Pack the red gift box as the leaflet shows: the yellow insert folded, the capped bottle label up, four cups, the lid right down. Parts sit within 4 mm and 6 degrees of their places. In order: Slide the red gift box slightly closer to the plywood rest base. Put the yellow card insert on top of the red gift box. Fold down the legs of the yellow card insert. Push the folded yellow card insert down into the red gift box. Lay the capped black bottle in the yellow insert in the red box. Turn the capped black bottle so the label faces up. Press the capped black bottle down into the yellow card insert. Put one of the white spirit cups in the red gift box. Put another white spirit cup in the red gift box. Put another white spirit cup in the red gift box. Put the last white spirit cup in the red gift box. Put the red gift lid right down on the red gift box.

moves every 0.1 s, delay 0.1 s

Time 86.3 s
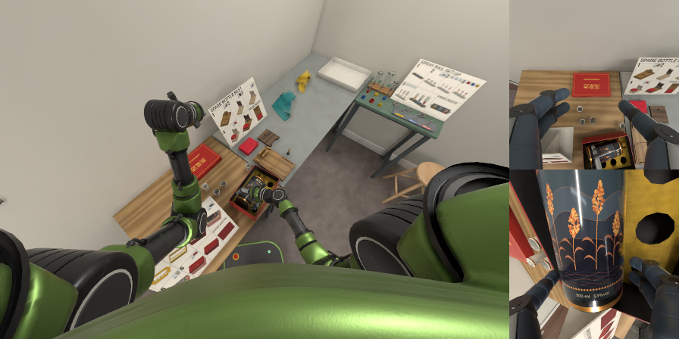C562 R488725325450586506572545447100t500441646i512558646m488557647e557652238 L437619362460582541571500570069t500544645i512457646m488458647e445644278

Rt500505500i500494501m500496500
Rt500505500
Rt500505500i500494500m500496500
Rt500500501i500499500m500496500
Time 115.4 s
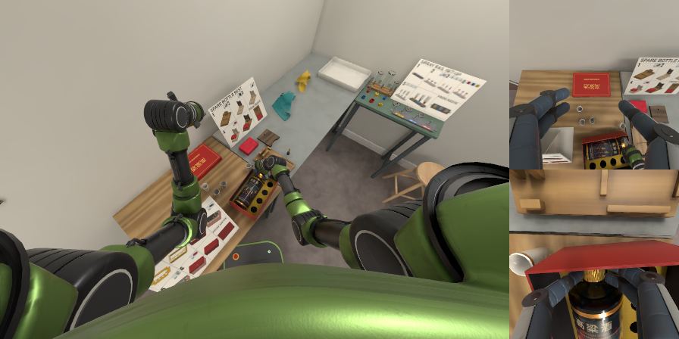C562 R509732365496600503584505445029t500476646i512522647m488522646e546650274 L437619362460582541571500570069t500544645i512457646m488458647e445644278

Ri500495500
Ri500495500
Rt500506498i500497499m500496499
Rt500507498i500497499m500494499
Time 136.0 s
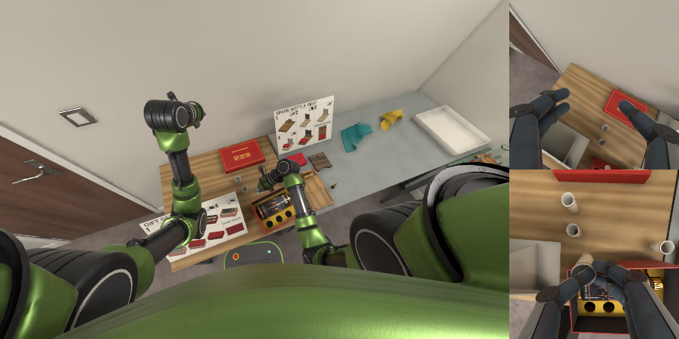C562 R510700330484597518588506548000t500493644i512505646m488505646e554652244 L437619362460582541571500570069t500544645i512457646m488458647e444644278

R524506436491502492500
R523513437487500490500
R522515443486499489500
R519513452488499490500
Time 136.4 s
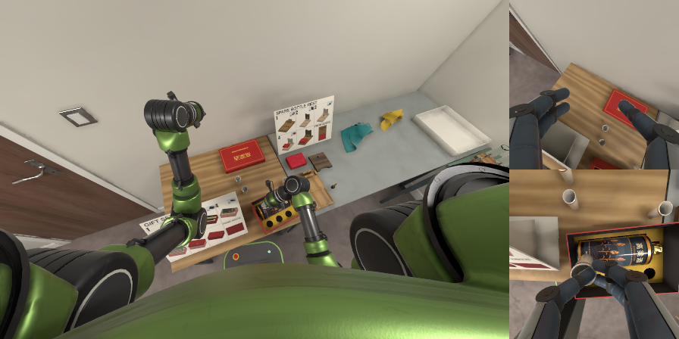C562 R518700309491599512590503544000t500493644i512505646m488505646e558649226 L437619362460582541571500570069t500544645i512457646m488458647e445644278

R513509467491499493500
hold
hold
hold
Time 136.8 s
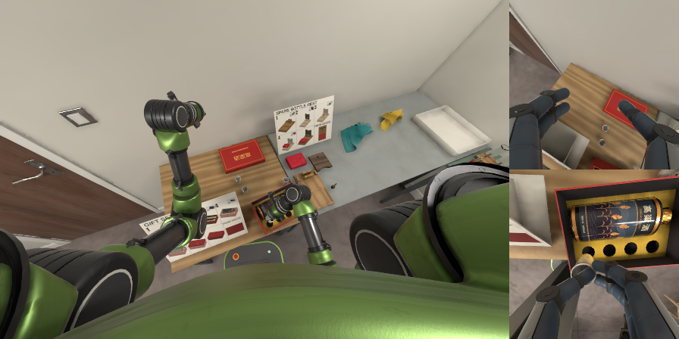C562 R523703296499600501589500545000t500493644i512505646m488505646e560647220 L437619362460582541571500570069t500544645i512457646m488458647e445644278

hold
hold
hold
R500512499
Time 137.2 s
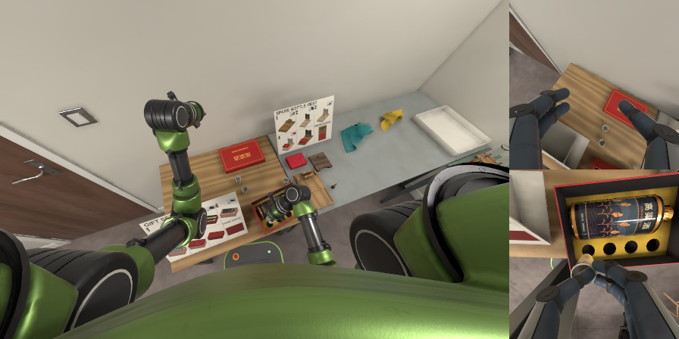C562 R523704296500600500589500545000t500493644i512505646m488505646e560647220 L437619362460582541571500570069t500544645i512457646m488458647e445644278

R499525498
R499539498
R499544498
R499543498
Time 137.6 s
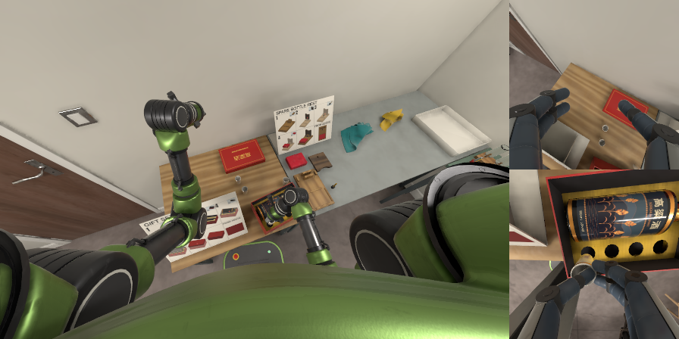C562 R523710296500600500589500545000t500493644i512505646m488505646e560647220 L437619362460582541571500570069t500544645i512457646m488458647e445644278

R500538498
R500533498
R500530498
R500525499
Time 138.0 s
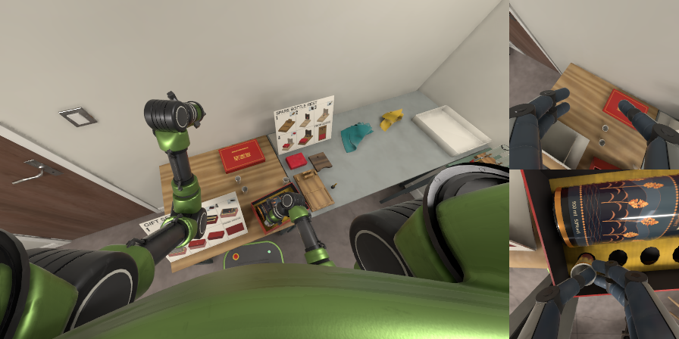C562 R523725296500600500589500545000t500493644i512505646m488505646e559648222 L437619362460582541571500570069t500544645i512457646m488458647e445644278

R500520499t500507497i500493497m500495498
R500512499t500502499i500498499m500498499
R500506499t500499500i500501500m500501500
Rt500498500i500502500m500502500
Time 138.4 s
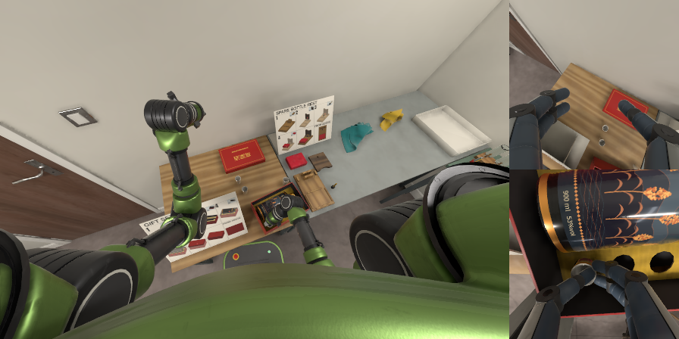C562 R523731296500600500589500545000t500493644i512505646m488506646e559648224 L437619362460582541571500570069t500544645i512457646m488458647e445644278

Rt500497500i500503500m500503500
hold
Ri500502500
Ri500503500m500502500
Rt500498500m500503500
Rt500498501i500503500
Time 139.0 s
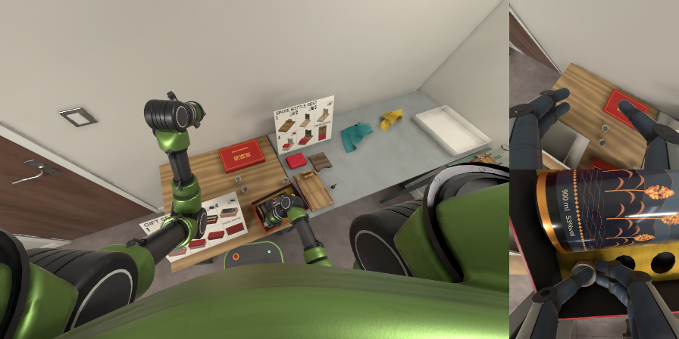C562 R523732296500600500589500545003t500489644i512510646m488509646e559648224 L437619362460582541571500570069t500544645i512457646m488458647e445644278

hold
Rm500501501
hold
Rt500499500
hold
R500494499
R500484499
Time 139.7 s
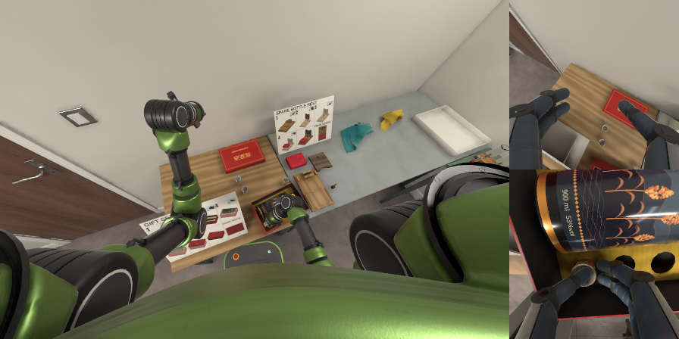C562 R523732296500600500589500545008t500487645i512512646m488512647e559648224 L437619362460582541571500570069t500544645i512457646m488458647e445644278

R500468498500501499500
R500450498
R495443507501497501500t500499501i500502501m500502500
R486449523502490504500
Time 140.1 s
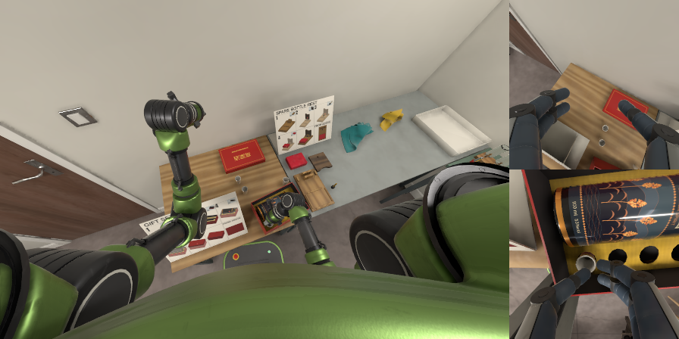C562 R523723295500600500590500545008t500487645i512512646m488512647e560647222 L437619362460582541571500570069t500544645i512457646m488458647e445644278

R476465540504484507500t500499500
R468481552505479510500
R463493558504477511500
R460500559502476512500
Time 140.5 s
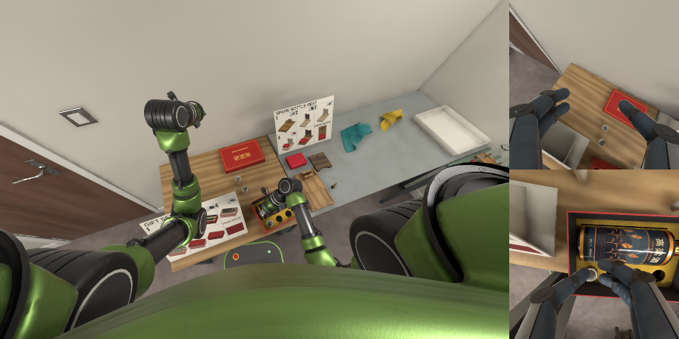C562 R515709309492600504580504560011t500486645i512514647m488514647e558650231 L437619363460582541571500570069t500544645i512457646m488458647e445644278

R459506559500479511500
R460512558498484508500
R461517558497490502500
R461521558497496494500
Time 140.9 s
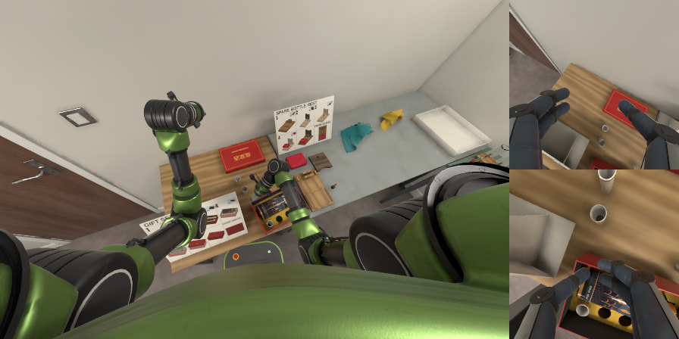C562 R502712328480598501564512576011t500486645i512514647m488514647e551653255 L437619362460582541571500570069t500544645i512457646m488458647e445644278

R462520552499498487500
R464516541501499483500
R472510526503499484500
R483504513503499490500
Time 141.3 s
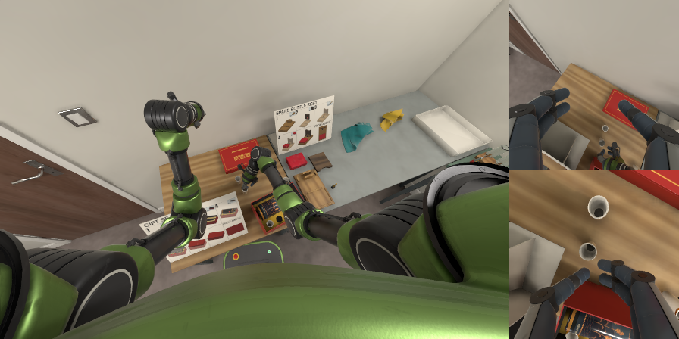C562 R490719344494600498562505578011t500485645i512514647m488514647e540648279 L437619362460582541571500570069t500544645i512457646m488458647e445644277

hold
hold
R501499499
hold
